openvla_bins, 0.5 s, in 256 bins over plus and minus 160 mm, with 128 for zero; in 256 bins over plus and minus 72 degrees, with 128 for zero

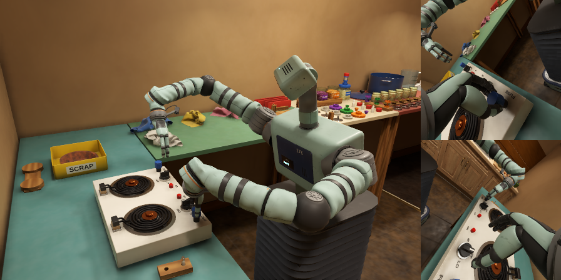R -172 38 1187, -1 93 37, 21 36 -91, 70, tips 12 -2 105, 20 81 106, 6 80 105. L -44 217 970, -1 93 37, 20 36 -91, 21, tips 13 -23 104, 20 -57 105, 6 -56 105. Base. Camera 663, 1 -93 -37

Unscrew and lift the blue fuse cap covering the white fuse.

128 128 128 128 128 128 223 128 128 128 128 128 128 128 128 128 129 128 128 129 36 92 17 129 124 126 128 130 127 128 129 127 128 128 128
